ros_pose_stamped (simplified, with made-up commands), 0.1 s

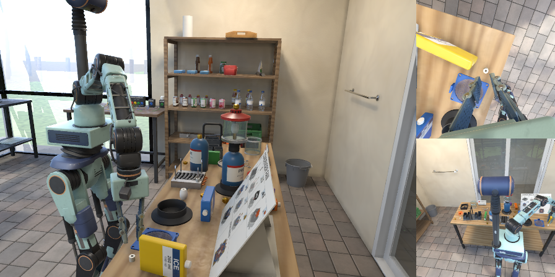R 470 -477 84, 0 0 -100, -82 -58 0, 26. Base. Camera 833 -1148 573, -21 94 -26, 98 22 3
pose: {position: {x: 0.4699, y: -0.4772, z: 0.0841}, orientation: {x: 0.888, y: -0.460, z: -0.001, w: 0.002}}
gripper: {position: 0.0264}
base: {forward: 0.0000, left: 0.0000, turn_left: 0.000}

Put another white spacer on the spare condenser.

pose: {position: {x: 0.4695, y: -0.4843, z: 0.0740}, orientation: {x: 0.885, y: -0.465, z: 0.001, w: 0.003}}
